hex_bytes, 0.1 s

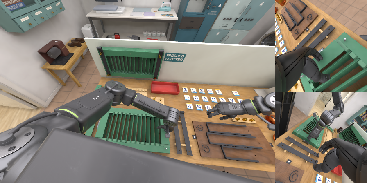R 399 457 163, 0 100 0, -97 0 26, 40, tips 13 13 104, 20 66 105, 5 66 105, -8 34 56, -18 33 50. L 160 624 144, -48 88 6, -87 -48 6, 49, tips 12 -8 104, 19 -67 103, 5 -70 103, -8 -34 55, -18 -33 48. Base. Camera 690, 0 82 58, 100 0 0

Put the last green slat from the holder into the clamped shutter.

7FB7FC8038008008007F68008008008008008008008008008008008008008008007EC83578E80B8018031C28008008008017F27FA800800800800800800800800814800800800
